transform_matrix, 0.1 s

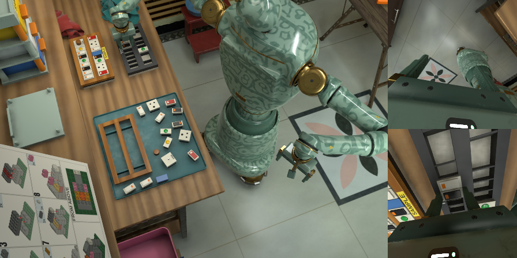R 296 -634 811, 0 0 -100, -91 41 0, 48. L 329 379 987, 0 0 -100, 0 -100 0, 110. Base. Camera 929 443 2214, -34 -32 -89, -70 72 1
right matrix: -0.415 -0.910 0.001 0.296 -0.910 0.415 -0.003 -0.634 0.002 -0.002 -1.000 0.811; gripper: 0.048
left matrix: 1.000 0.001 -0.003 0.329 0.001 -1.000 -0.001 0.379 -0.003 0.001 -1.000 0.987; gripper: 0.110
base: 0.000 0.000 0.000

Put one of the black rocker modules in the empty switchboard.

right matrix: -0.415 -0.910 0.001 0.297 -0.910 0.415 -0.002 -0.634 0.002 -0.002 -1.000 0.811; gripper: 0.058
left matrix: 1.000 0.000 -0.003 0.329 0.000 -1.000 0.000 0.379 -0.003 0.000 -1.000 0.987
